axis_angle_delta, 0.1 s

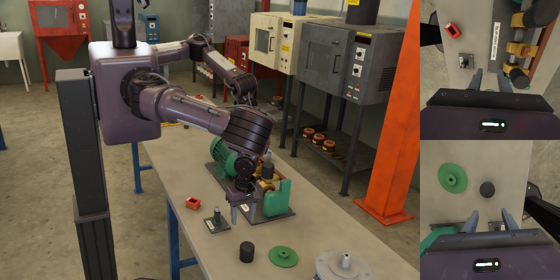R 348 -267 140, 0 0 -100, -100 0 0, 52. L 452 -44 241, 0 0 -100, 100 0 0, 34. Base. Camera -99 -1091 850, 34 84 -42, 93 -36 1

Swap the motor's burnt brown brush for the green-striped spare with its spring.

right position: -0.6 4.7 -0.1; rotation: -0.60 -0.79 -0.11 0.3; gripper: 4.9
left position: 4.5 2.2 0.3; rotation: 0.68 -0.72 0.15 0.2
